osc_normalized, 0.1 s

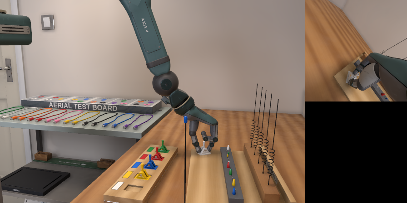R 336 -548 28, -2 -5 -100, 48 -88 3, 8, tips 14 29 125, 15 61 125, 6 43 71. Base. Camera -522 -756 342, 90 40 -19, 40 -92 -1

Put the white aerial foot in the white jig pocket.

[0.000, 0.000, 0.000, 0.022, -0.049, -0.068, 0.91, 0.000, 0.000, 0.000, 0.000, 0.000, 0.000, 0.000, 0.000, 0.000, 0.000, 0.000, 0.000]
